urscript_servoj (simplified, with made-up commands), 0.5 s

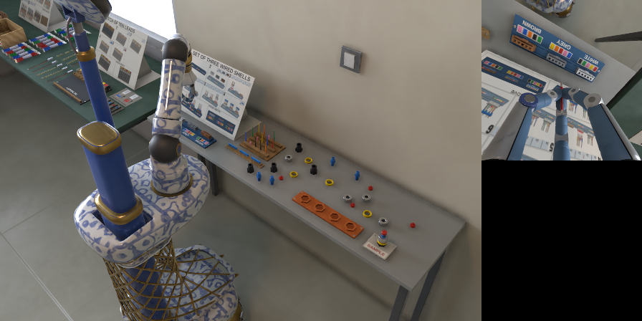R joints -30 37 16 86 -12 60 -36, 449 343 936, -1 -1 -100, 7 100 -2, 0, tips 0 -7 146, 6 3 146, -7 3 146. Torso joints 516. Base. Camera -623 -1099 2099, 52 55 -66, 70 -72 -4
servoj([-0.5308, 0.6473, 0.2879, 1.4932, -0.2054, 1.0462, -0.6354])
rq_move(255)
set_thumb([0.000, -0.007, 0.146])
set_index([0.006, 0.003, 0.146])
set_middle([-0.007, 0.003, 0.146])
set_torso([0.516])
set_base([0.000, 0.000, 0.0000])

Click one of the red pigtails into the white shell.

servoj([-0.6843, 0.8217, 0.2954, 1.2919, -0.2453, 1.0670, -0.5494])
set_thumb([0.000, 0.002, 0.142])
set_index([-0.004, -0.002, 0.140])
set_middle([0.004, -0.003, 0.139])
